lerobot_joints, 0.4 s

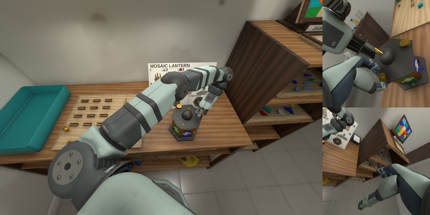R joints 169 53 58 123 79 -21 -24, 405 -253 421, 1 0 -100, 100 0 1, 81, tips 13 -10 103, 18 89 104, 3 90 105, -11 90 102. L joints 104 -9 17 37 -23 -105 -143, 523 65 178, -1 -1 -100, 100 -9 -1, 33, tips 12 -16 104, 20 -62 106, 5 -63 105, -8 -34 53. Torso joints 738. Base. Head 33 53. Camera 117 39 684, 50 33 -80, 55 -84 0
{"right_j1.pos": 169.2, "right_j2.pos": 52.9, "right_j3.pos": 57.8, "right_j4.pos": 123.3, "right_j5.pos": 79.0, "right_j6.pos": -21.2, "right_j7.pos": -24.5, "right_grip.pos": 100, "right_thumb_x.pos": 12.5, "right_thumb_y.pos": -10.3, "right_thumb_z.pos": 103.3, "right_index_x.pos": 17.8, "right_index_y.pos": 89.0, "right_index_z.pos": 104.3, "right_middle_x.pos": 3.3, "right_middle_y.pos": 89.6, "right_middle_z.pos": 105.3, "right_ring_x.pos": -10.6, "right_ring_y.pos": 89.9, "right_ring_z.pos": 102.2, "left_j1.pos": 103.7, "left_j2.pos": -9.4, "left_j3.pos": 16.7, "left_j4.pos": 37.1, "left_j5.pos": -22.9, "left_j6.pos": -105.0, "left_j7.pos": -143.3, "left_grip.pos": 41, "left_thumb_x.pos": 12.0, "left_thumb_y.pos": -16.4, "left_thumb_z.pos": 104.2, "left_index_x.pos": 19.9, "left_index_y.pos": -62.1, "left_index_z.pos": 105.5, "left_middle_x.pos": 5.2, "left_middle_y.pos": -62.6, "left_middle_z.pos": 105.4, "left_ring_x.pos": -8.1, "left_ring_y.pos": -33.7, "left_ring_z.pos": 53.3, "t1.pos": 738.5, "forward.pos": 0.0, "left.pos": 0.0, "turn_left.pos": 0.0, "pan.pos": 33.1, "tilt.pos": 52.7}

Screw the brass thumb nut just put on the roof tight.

{"right_j1.pos": 169.3, "right_j2.pos": 53.0, "right_j3.pos": 57.8, "right_j4.pos": 123.4, "right_j5.pos": 79.1, "right_j6.pos": -21.2, "right_j7.pos": -24.5, "right_grip.pos": 100, "right_thumb_x.pos": 12.5, "right_thumb_y.pos": -10.3, "right_thumb_z.pos": 103.3, "right_index_x.pos": 17.8, "right_index_y.pos": 89.0, "right_index_z.pos": 104.3, "right_middle_x.pos": 3.3, "right_middle_y.pos": 89.6, "right_middle_z.pos": 105.3, "right_ring_x.pos": -10.6, "right_ring_y.pos": 89.9, "right_ring_z.pos": 102.2, "left_j1.pos": 113.1, "left_j2.pos": 6.9, "left_j3.pos": 28.7, "left_j4.pos": 62.9, "left_j5.pos": -7.6, "left_j6.pos": -75.3, "left_j7.pos": -116.6, "left_grip.pos": 42, "left_thumb_x.pos": 12.1, "left_thumb_y.pos": -16.1, "left_thumb_z.pos": 104.2, "left_index_x.pos": 19.9, "left_index_y.pos": -61.9, "left_index_z.pos": 105.6, "left_middle_x.pos": 5.2, "left_middle_y.pos": -62.4, "left_middle_z.pos": 105.4, "left_ring_x.pos": -8.1, "left_ring_y.pos": -34.1, "left_ring_z.pos": 55.6, "t1.pos": 738.5, "forward.pos": 0.0, "left.pos": 0.0, "turn_left.pos": 0.0, "pan.pos": 33.1, "tilt.pos": 52.7}
